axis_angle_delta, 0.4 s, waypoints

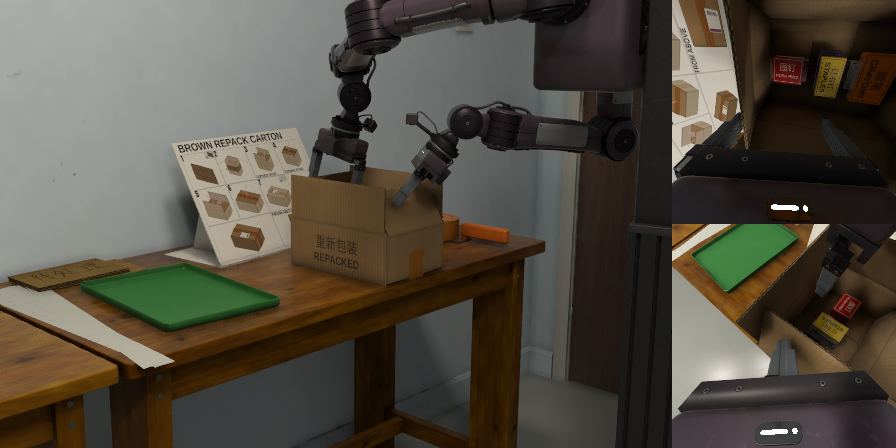R 409 104 172, 53 36 -77, 55 -83 0, 0. L 585 88 176, 22 8 -97, -96 18 -21, 110. Base. Camera -504 1735 520, 54 -82 -21, -84 -55 0

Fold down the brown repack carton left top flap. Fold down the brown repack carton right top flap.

right position: 2.6 -0.5 -4.1; rotation: 0.32 -0.60 -0.73 5.2
left position: -3.7 0.5 -1.9; rotation: 0.12 0.99 0.06 3.1
base: 0.0 0.0 0.0
